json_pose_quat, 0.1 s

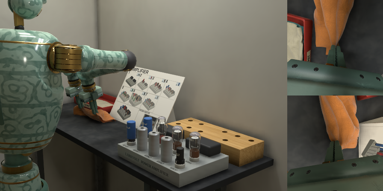R 480 -82 57, 20 -9 -98, 88 -41 22, 2. L 539 46 58, 19 -10 -98, -89 41 -22, 2. Base. Camera -1175 -1176 624, 87 43 -24, 44 -90 0
{"right": {"position": [0.480, -0.082, 0.057], "rotation": [0.092, 0.838, 0.535, 0.061], "gripper": 0.002}, "left": {"position": [0.539, 0.046, 0.058], "rotation": [0.052, -0.535, 0.838, -0.096], "gripper": 0.002}, "base": [0.000, 0.000, 0.000]}

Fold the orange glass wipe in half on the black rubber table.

{"right": {"position": [0.465, -0.075, 0.042], "rotation": [0.083, 0.839, 0.535, 0.053], "gripper": 0.003}, "left": {"position": [0.524, 0.053, 0.043], "rotation": [0.044, -0.536, 0.839, -0.086], "gripper": 0.003}}
